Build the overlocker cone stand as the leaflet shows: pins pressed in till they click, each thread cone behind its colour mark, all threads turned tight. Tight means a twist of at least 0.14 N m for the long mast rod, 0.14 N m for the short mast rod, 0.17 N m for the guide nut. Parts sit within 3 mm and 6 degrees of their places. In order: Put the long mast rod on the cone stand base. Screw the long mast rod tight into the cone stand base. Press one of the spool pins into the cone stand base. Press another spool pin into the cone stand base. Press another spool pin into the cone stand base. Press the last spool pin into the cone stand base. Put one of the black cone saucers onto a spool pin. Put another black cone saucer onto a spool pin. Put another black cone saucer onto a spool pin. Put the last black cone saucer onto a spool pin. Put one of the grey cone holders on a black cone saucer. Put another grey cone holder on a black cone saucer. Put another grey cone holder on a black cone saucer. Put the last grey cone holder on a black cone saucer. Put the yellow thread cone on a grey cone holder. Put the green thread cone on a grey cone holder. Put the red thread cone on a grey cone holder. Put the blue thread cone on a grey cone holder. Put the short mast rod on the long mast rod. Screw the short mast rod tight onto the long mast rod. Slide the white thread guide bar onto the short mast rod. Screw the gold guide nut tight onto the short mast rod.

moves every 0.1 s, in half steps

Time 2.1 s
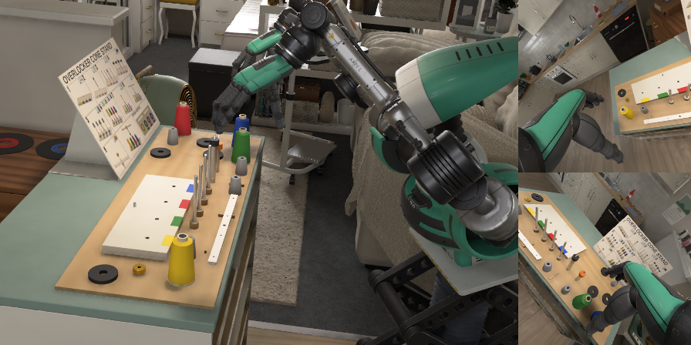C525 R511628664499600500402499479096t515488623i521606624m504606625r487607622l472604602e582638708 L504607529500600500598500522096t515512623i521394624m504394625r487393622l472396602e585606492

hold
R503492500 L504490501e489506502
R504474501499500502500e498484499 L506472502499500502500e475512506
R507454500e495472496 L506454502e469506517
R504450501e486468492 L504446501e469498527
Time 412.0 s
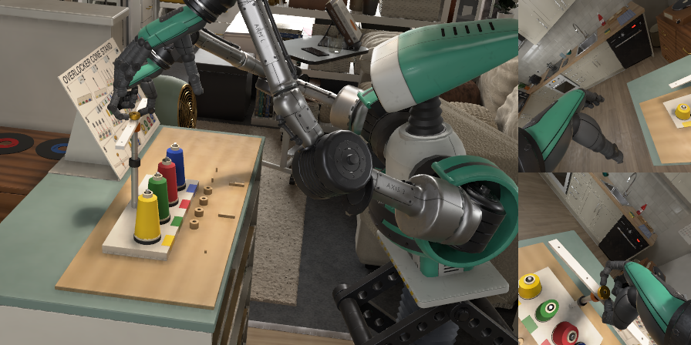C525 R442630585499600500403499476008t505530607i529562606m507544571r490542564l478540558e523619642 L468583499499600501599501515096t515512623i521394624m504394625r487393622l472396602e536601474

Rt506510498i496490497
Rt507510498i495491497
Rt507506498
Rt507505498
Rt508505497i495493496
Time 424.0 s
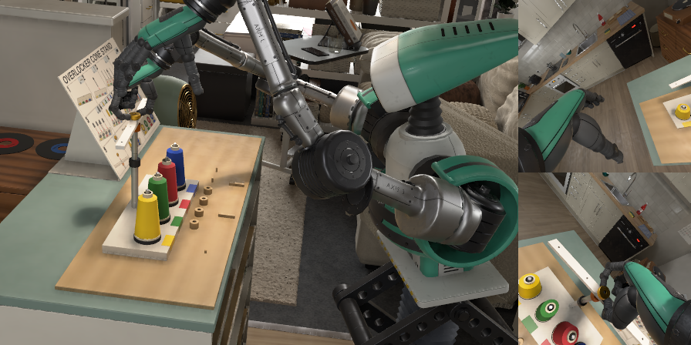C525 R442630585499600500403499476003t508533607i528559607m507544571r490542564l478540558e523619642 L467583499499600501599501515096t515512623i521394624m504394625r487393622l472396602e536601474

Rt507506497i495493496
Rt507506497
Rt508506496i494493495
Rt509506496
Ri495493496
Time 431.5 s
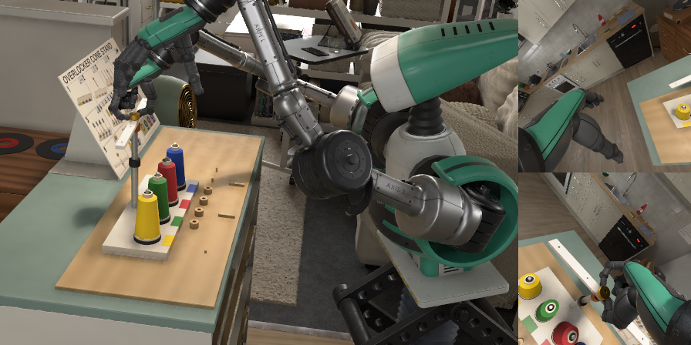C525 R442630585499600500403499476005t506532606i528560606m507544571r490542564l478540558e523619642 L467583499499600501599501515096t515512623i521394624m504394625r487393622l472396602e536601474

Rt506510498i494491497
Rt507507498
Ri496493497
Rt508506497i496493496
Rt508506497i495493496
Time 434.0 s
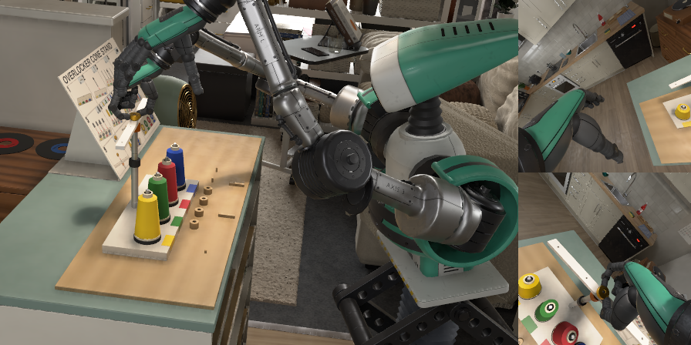C525 R442630585499600500403499476004t511533607i525561607m507544571r490542564l478540558e523619642 L467583499499600500599501515096t515512623i521394624m504394625r487393622l472396602e536601474

Rt508506496i495493496
Rt508506496i496493496
hold
Rt506507496i499492497
Rt502498500i499501500
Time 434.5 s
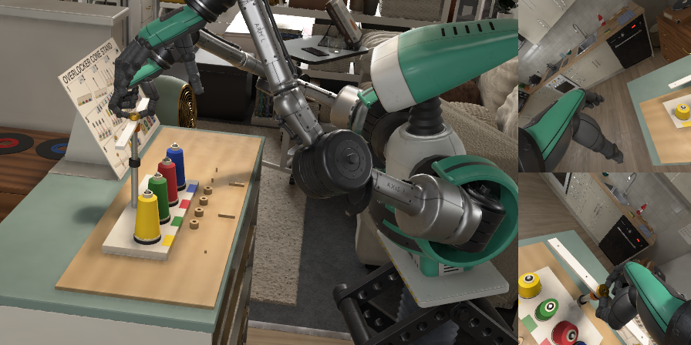C525 R442630585499600500403499476007t518531607i518562607m507544571r490542564l478540558e523619642 L468583499499600500599501515096t515512623i521394624m504394625r487393622l472396602e536601474

Rt502496499i499504500
Ri500505500
R500500497t498498500i502503500
Rt493500500i507500500
Rt488502500i510497500
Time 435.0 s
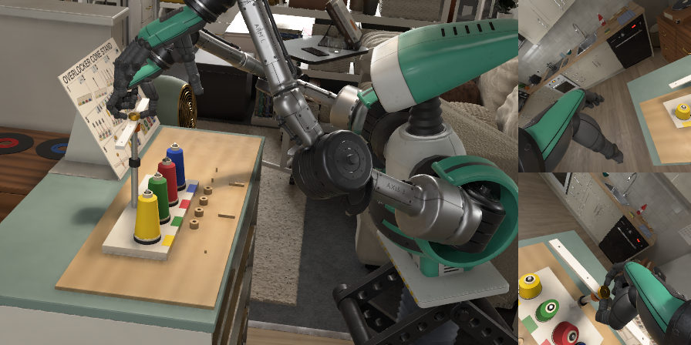C525 R442630585499600500403499476012t513527607i523566607m507544571r490542564l478540558e523619642 L468583499499600501599501515096t515512623i521394624m504394625r487393622l472396602e536601474

Rt489502500i510496500
Rt494504500i504495499
Rt501507499i498492498
Rt506510498i495490497
Rt508508498i495492497
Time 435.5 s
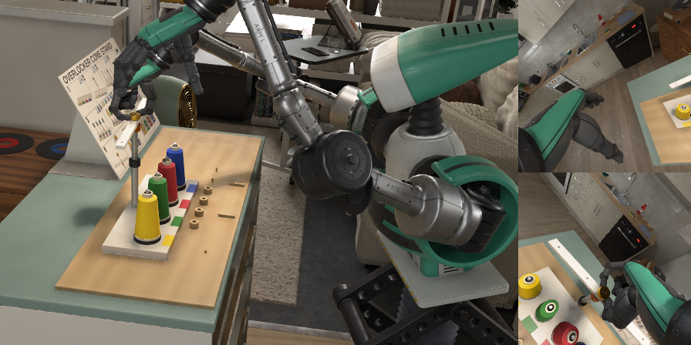C525 R442630585499600500403499476003t507533607i528559607m507544571r490542564l478540558e523619642 L467583499499600501599501515096t515512623i521394624m504394625r487393622l472396602e536601474

hold
Ri495493496
Rt507506497i495493496
Rt507506497i495493496
Rt508506496i496493496
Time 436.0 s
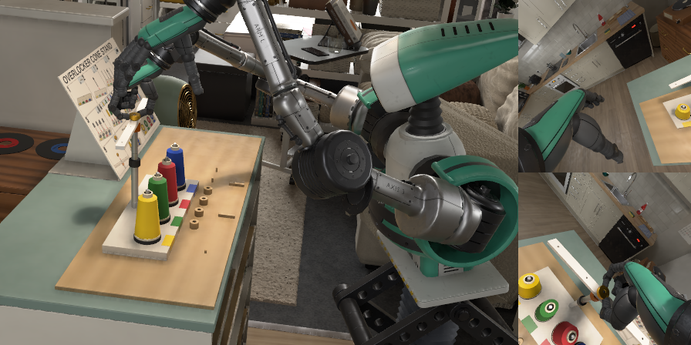C525 R442630585499600500403499476005t511532607i522561607m507544571r490542564l478540558e523619642 L467583499499600501599501515096t515512623i521394624m504394625r487393622l472396602e536601474

Rt508506496i497493496
Rt508507496i498493496
hold
Rt503507496
Rt502503497i500497498
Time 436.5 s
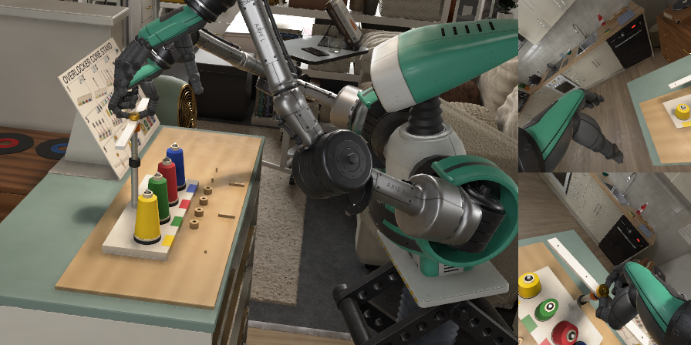C525 R442630585499600500403499476006t517531607i519561607m507544571r490542564l478540558e523619642 L468583499499600500599501515096t515512623i521394624m504394625r487393622l472396602e536601474

Rt502498499i499503500
Rt502496499i499505500
hold
Rt500498500
hold
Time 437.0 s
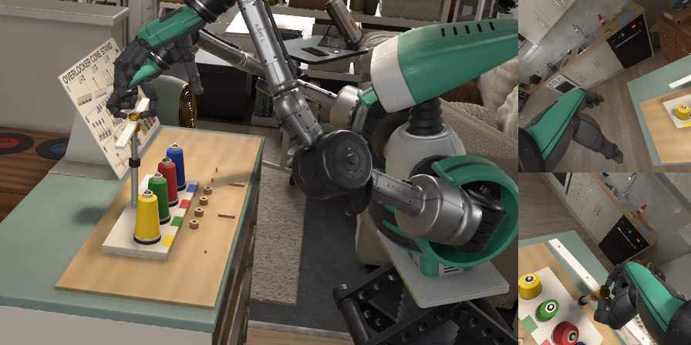C525 R442630585499600500403499476013t517527607i518567607m507544571r490542564l478540558e523619642 L468583499499600501599501515096t515512623i521394624m504394625r487393622l472396602e536601474

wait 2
Rt500499500i499501501m500500502r500499501l500499501
Rm500499503
Ri500502501r499500502
R502500497t500496500i500503500r500500502l501500501
R504500495t500497500
R504500495r500499501
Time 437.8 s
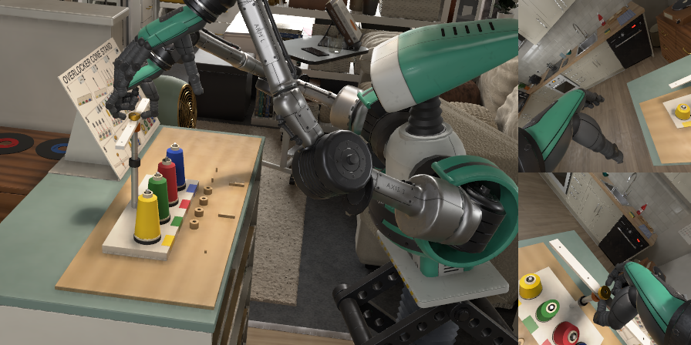C525 R442630584499600500403499476018t517523607i517570608m507543574r490541566l479539559e523619642 L467583499499600501599501515096t515512623i521394624m504394625r487393622l472396602e536601474

hold
hold
Rt500502500i500499500
Rt500505500i500495500
hold
Rt500504500i500495500
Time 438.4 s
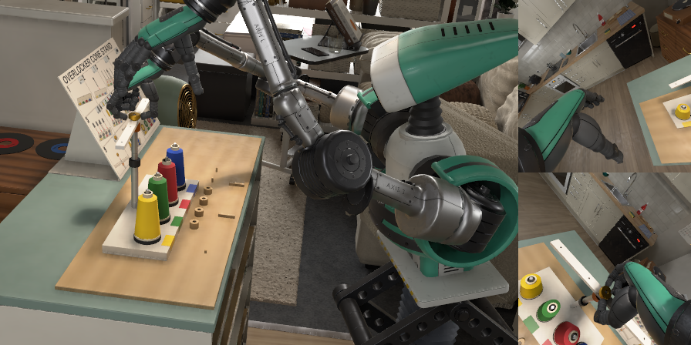C525 R442630584499600500403499476013t517526607i517566608m507543574r490540566l479539559e523619642 L467583499499600501599501515096t515512623i521394624m504394625r487393622l472396602e536601474

Ri500495500
Rt500497499i501495500
Rt500499499i500498499r500500499
Rt500503498i501497498m500500498r500500497l500500498
Rt500505498i501496497m500500497
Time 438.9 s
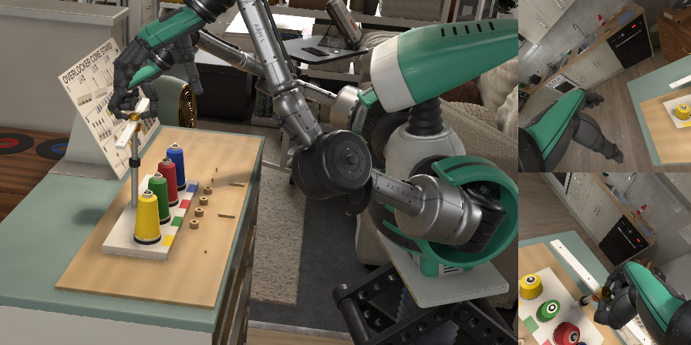C525 R442630584499600500403499476012t517526606i518563608m507543574r490540565l479539559e523619642 L467583499499600501599501515096t515512623i521394624m504394625r487393622l472396602e536601474

Rt500502499i500498499m500500497r500500497l501500497
Rt500503499i501495498m500500497r500500497
Rm500500497r500500497l501500498
Rm500500497r500500497l500500498
Rm500500497r500500497l500500498
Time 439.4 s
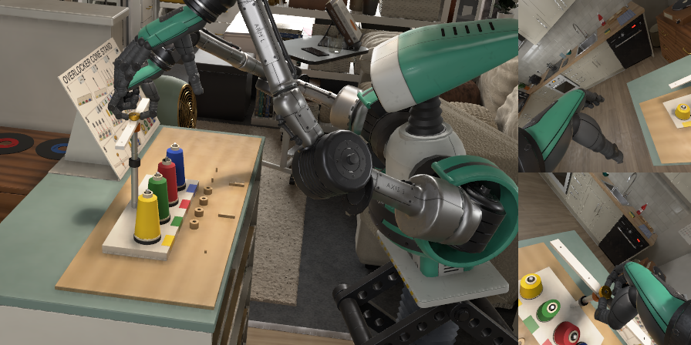C525 R442630584499600500403499476009t518529606i518563608m507543569r490540561l479540555e523619642 L467583499499600501599501515096t515512623i521394624m504394625r487393622l472396602e536601474

Rm500500497l500500498
Rm500500497r500501498l500501498
Rt500503498i501494498m500500497r500501498l500501498
Rm500501498
Rm500501498r500501498l500501499
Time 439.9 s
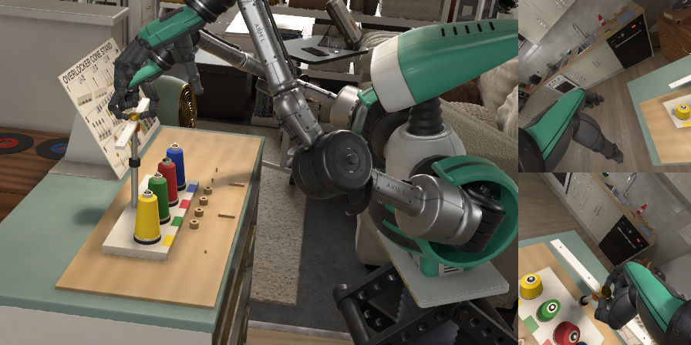C525 R442630584499600500403499476010t518529606i518564608m507544564r490541557l478541552e523619642 L468583499499600501599501515096t515512623i521394624m504394625r487393622l472396602e536601474

Rm500501499l500501499
Rm500501499r499501499
Rt499503498r499502499
Ri501493497
hold
hold
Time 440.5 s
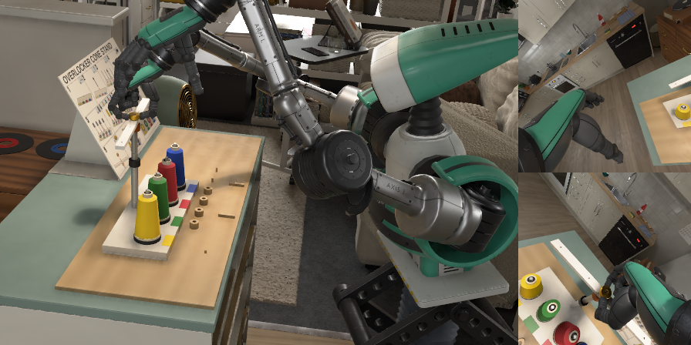C525 R442630584499600500403499476010t518529606i518563608m507545563r490543556l478542551e523619642 L468583499499600501599501515096t515512623i521394624m504394625r487393622l472396602e536601474

Rt501506498i501495498m500500501r500500501l500500501
Rt500499500i500503500m500500502r500499502
Rt500497500i501505500m500500503r500499502l500499502
Rt496498500i504504500r500499502l501499502
R500500500t491500500i508500500m500500502r500500502
Rt487502500i511496500m500500502l501500502
Rt489503500i509495500r500500502
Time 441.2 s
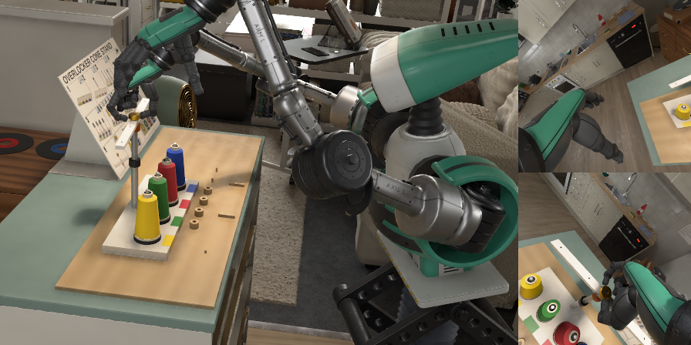C525 R442630584499600500403499476013t509528607i526566608m507545567r490542559l478541554e523619642 L467583499499600501599501515096t515512623i521394624m504394625r487393622l472396602e536601474

Rt496505499i504494499m500500502
Rt503508499i498492498l500500501
Rt507510498i494490497
Rt507507498
Rt506506498i495494497r500500501
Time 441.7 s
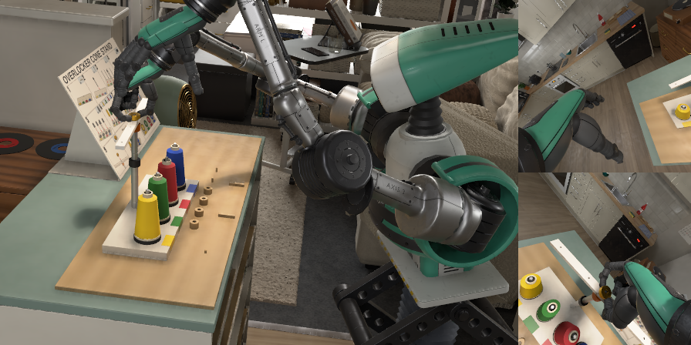C525 R442630584499600500403499476003t507534606i529559608m507545568r490542561l478541555e523619642 L468583499499600501599501515096t515512623i521394624m504394625r487393622l472396602e536601474

Rt507506498
Rt508505497i495494496m500500501
Rt509505497i495494496
Rt509505496i494494496
Rt509506496i494493496
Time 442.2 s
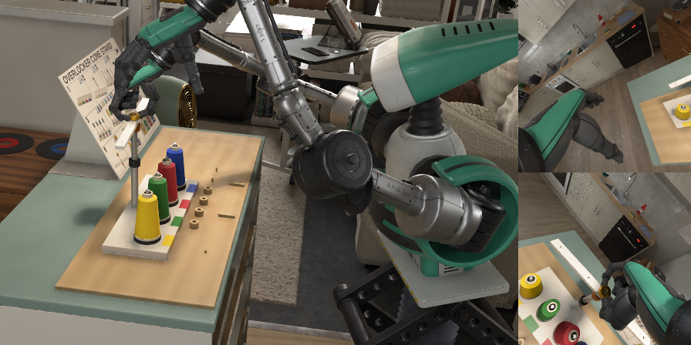C525 R442630584499600500403499476006t512533607i524563609m507545569r490542562l478541556e523619642 L468583499499600500599501515096t515512623i521394624m504394625r487393622l472396602e536601474

Rt508506496i495492496l501500501
Rt507507496
Rt502498499i498500499
Rt501497499i499503500
Rt501496499i500505500
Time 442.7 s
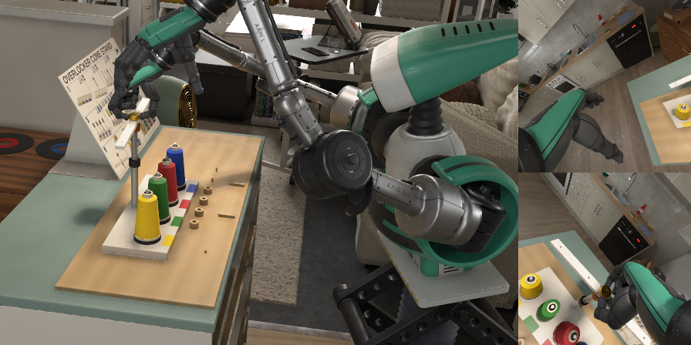C525 R442630584499600500403499476011t519529607i517565608m507545569r490542562l479541556e523619642 L468583499499600501599501515096t515512623i521394624m504394625r487393622l472396602e536601474

Rt498498499i501503500
Rt493499500i507501500
Rt487502500i511497500
Rt487503500i512495500
Rt492505500i506495500
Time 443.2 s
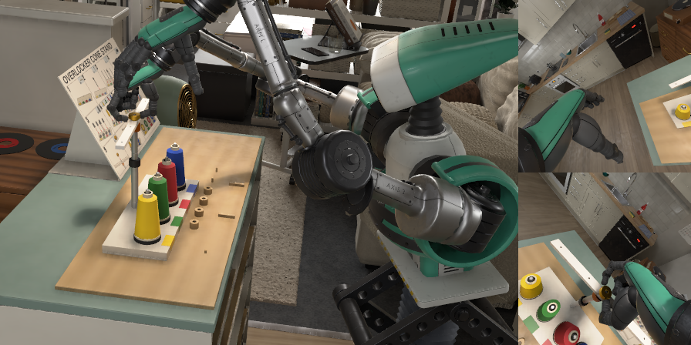C525 R442630584499600500403499476012t507528606i528565608m507545569r490542562l479541556e523619642 L468583499499600501599501515096t515512623i521394624m504394625r487393622l472396602e536601474

Rt499507499i500493498
Rt505510498i495491497
Rt507510498i495490497
Rt507506499i496493498
Rt507505498i496494497
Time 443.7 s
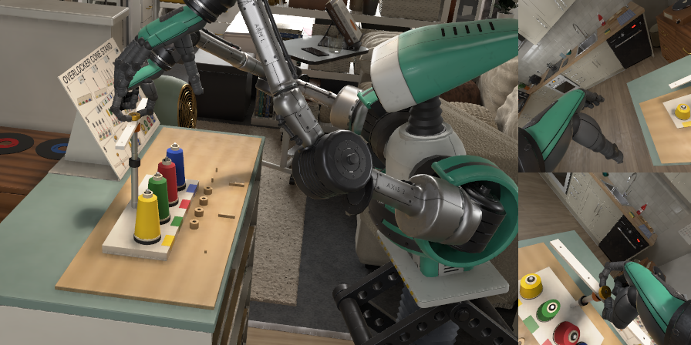C525 R442630584499600500403499476003t507534607i529559608m507545569r490542562l479541556e523619642 L468583499499600501599501515096t515512623i521394624m504394625r487393622l472396602e536601474

Rt507505497i494494496
Rt508505497i494495496
Rt509505497i494494496
Rt510505496i495493496
Ri495492496
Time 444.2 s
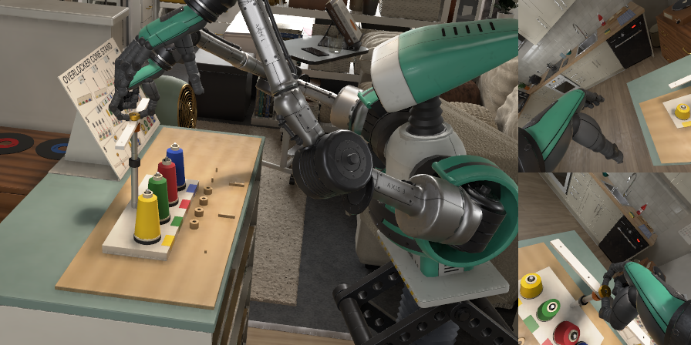C525 R442630584499600500403499476007t513532607i522563609m507545569r490542562l479541556e523619642 L468583499499600500599501515096t515512623i521394624m504394625r487393622l472396602e536601474

Rt508506496
hold
Rt502497499i499501499
Rt501496499i500505500
Rt499497500i500505500
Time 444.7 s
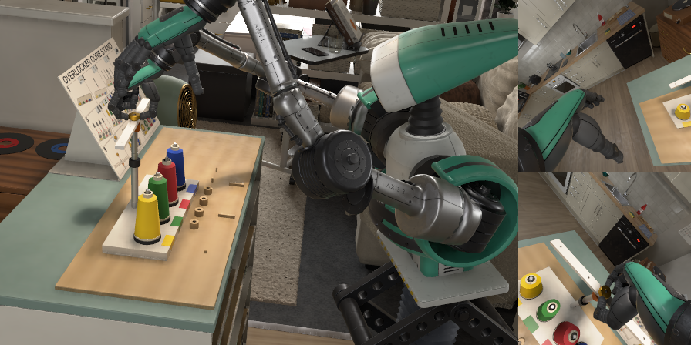C525 R442630584499600500403499476012t520528606i517565608m507545569r490542562l479541556e523619642 L467583499499600501599501515096t515512623i521394624m504394625r487393622l472396602e536601474

Rt495499500i505503500
Rt489501500i510499500
Rt486502500i512496500
Rt489504500i508495500
Rt496506499i502493499
